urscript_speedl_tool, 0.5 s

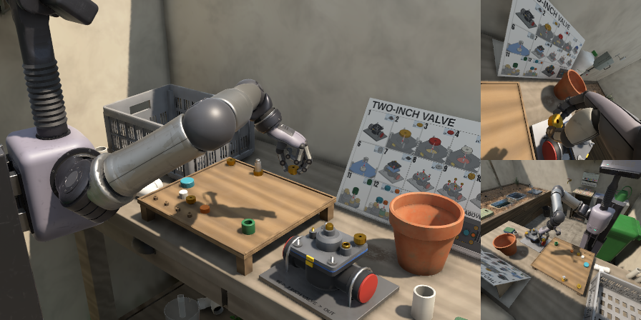R 99 572 1180, 0 100 0, 97 0 -25, 19, tips 13 24 104, 20 55 105, 5 55 105, -8 36 47. Base. Camera 768, -2 42 91, 100 4 0

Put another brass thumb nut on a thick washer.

speedl(in_tool([-0.157, 0.024, 0.000, 0.02, 0.01, -0.68]), a=5)
rq_move(243)
set_thumb([0.000, 0.000, 0.000])
set_index([0.000, 0.000, 0.000])
set_middle([0.000, 0.000, 0.000])
set_ring([0.000, 0.000, 0.000])
set_base([0.000, 0.000, 0.000])
